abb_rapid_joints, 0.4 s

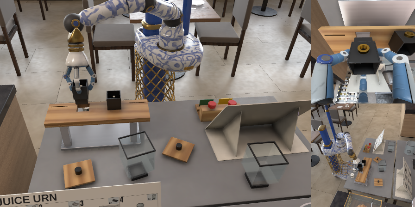R joints 48 57 -40 53 54 70 -129, 414 -576 247, 37 -10 -93, 68 70 19, 58, tips 0 -38 146, 35 20 146, -27 17 145. Torso joints 529. Base. Camera 1359 -664 891, -72 32 -62, 39 92 3
MoveAbsJ [47.6,56.8,-40.1,53.4,54.4,70.3,-129.0], vmax, fine, tool0;
g_MoveTo 57.7;
Set_thumb [0.0,-38.0,146.3];
Set_index [35.3,20.0,146.3];
Set_middle [-27.4,16.5,145.4];
Set_torso [528.6];
Set_base [0.0,0.0,0.0];

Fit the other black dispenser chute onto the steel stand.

MoveAbsJ [48.0,57.5,-39.2,54.0,55.1,69.1,-130.6], vmax, fine, tool0;
g_MoveTo 42.5;
Set_thumb [1.0,-20.9,141.3];
Set_index [15.8,2.5,138.3];
Set_middle [-17.4,9.5,142.4];
